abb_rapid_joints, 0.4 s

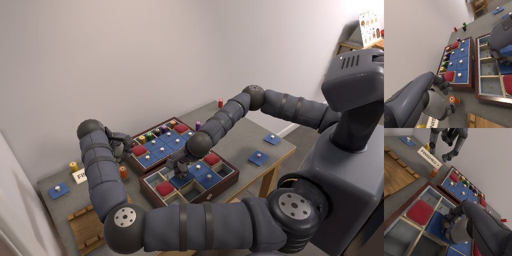R joints 92 -10 -94 87 -118 96 -77, 462 157 90, -9 -3 -100, 99 -13 -9, 4, tips 15 36 124, 24 55 126, 6 53 125, -10 43 56, -21 42 51. L joints 93 51 -87 72 114 -67 -43, 627 282 153, 0 0 -100, -50 87 0, 28, tips 15 -26 124, 24 -69 125, 6 -69 126, -10 -40 66, -22 -39 59. Torso joints 644. Base. Camera 11 584 776, 55 -58 -60, -73 -69 0
T_ROB_R: MoveAbsJ [92.0,-10.1,-93.6,86.8,-118.3,96.2,-77.1], vmax, fine, tool0;
T_ROB_R: g_MoveTo 3.6;
T_ROB_R: Set_thumb [14.6,35.6,124.1];
T_ROB_R: Set_index [24.2,54.9,125.8];
T_ROB_R: Set_middle [5.9,53.4,125.0];
T_ROB_R: Set_ring [-10.2,42.6,56.1];
T_ROB_R: Set_little [-21.4,41.6,51.0];
T_ROB_L: MoveAbsJ [93.0,51.4,-86.8,72.2,114.1,-67.3,-42.9], vmax, fine, tool0;
T_ROB_L: g_MoveTo 27.9;
T_ROB_L: Set_thumb [14.9,-25.7,124.3];
T_ROB_L: Set_index [23.5,-68.7,125.5];
T_ROB_L: Set_middle [5.9,-68.6,125.8];
T_ROB_L: Set_ring [-9.6,-40.0,66.1];
T_ROB_L: Set_little [-21.6,-39.5,59.2];
Set_torso [643.5];
Set_base [0.0,0.0,0.0];

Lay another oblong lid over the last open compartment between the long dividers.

T_ROB_R: MoveAbsJ [91.5,-9.4,-95.1,89.7,-122.0,94.6,-73.3], vmax, fine, tool0;
T_ROB_R: g_MoveTo 0.0;
T_ROB_R: Set_thumb [16.8,47.1,120.5];
T_ROB_R: Set_index [22.0,46.0,122.7];
T_ROB_R: Set_middle [5.4,50.1,123.6];
T_ROB_R: Set_ring [-10.5,42.2,55.9];
T_ROB_R: Set_little [-20.9,41.6,50.8];
T_ROB_L: MoveAbsJ [93.0,51.4,-86.8,72.1,114.1,-67.3,-43.0], vmax, fine, tool0;
T_ROB_L: g_MoveTo 27.7;
T_ROB_L: Set_thumb [14.7,-25.9,124.4];
T_ROB_L: Set_index [23.5,-68.9,125.5];
T_ROB_L: Set_middle [5.8,-68.6,125.7];
T_ROB_L: Set_ring [-9.7,-40.0,65.5];
T_ROB_L: Set_little [-21.7,-39.6,59.2];
